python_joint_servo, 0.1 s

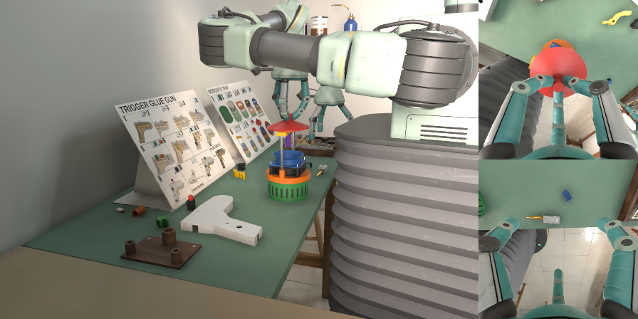R joints 107 64 -108 124 -117 100 -44, 399 -314 130, 0 0 -100, -31 -95 0, 131, tips 0 -73 146, 63 37 147, -64 36 147. L joints 98 4 -79 100 -126 126 33, 406 -58 225, 2 2 -100, 94 -34 2, 16, tips 0 17 146, 14 -8 146, -13 -7 146. Torso joints 279. Base. Camera -61 838 385, 55 -79 -27, -82 -57 -3
right.servo_j([1.860, 1.110, -1.885, 2.157, -2.044, 1.750, -0.768])
right.gripper.move(0.131)
right.move_thumb(0.000, -0.073, 0.146)
right.move_index(0.063, 0.037, 0.147)
right.move_middle(-0.064, 0.036, 0.147)
left.servo_j([1.705, 0.075, -1.372, 1.753, -2.207, 2.206, 0.576])
left.gripper.move(0.016)
left.move_thumb(0.000, 0.017, 0.146)
left.move_index(0.014, -0.008, 0.146)
left.move_middle(-0.013, -0.007, 0.146)
torso.move(0.279)
base.move(0.000, 0.000, 0.000)

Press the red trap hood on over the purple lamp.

left.servo_j([1.694, 0.075, -1.377, 1.759, -2.213, 2.199, 0.584])
left.gripper.move(0.001)
left.move_thumb(0.000, 0.002, 0.139)
left.move_index(-0.006, 0.004, 0.134)
left.move_middle(0.004, 0.002, 0.135)
base.move(0.000, 0.000, 0.001)
